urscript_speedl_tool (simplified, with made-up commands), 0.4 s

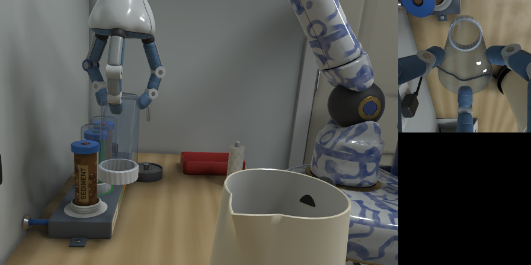R -109 69 476, -1 100 1, 90 2 -44, 50, tips 0 -31 147, 28 16 146, -30 18 147. Camera 307, 2 22 97, 100 -8 0

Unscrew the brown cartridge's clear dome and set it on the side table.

speedl(in_tool([-0.016, 0.085, 0.200, 0.00, 0.01, -0.09]), a=5)
rq_move(192)
set_thumb([0.000, 0.000, 0.000])
set_index([0.000, 0.000, 0.000])
set_middle([0.000, 0.000, 0.000])
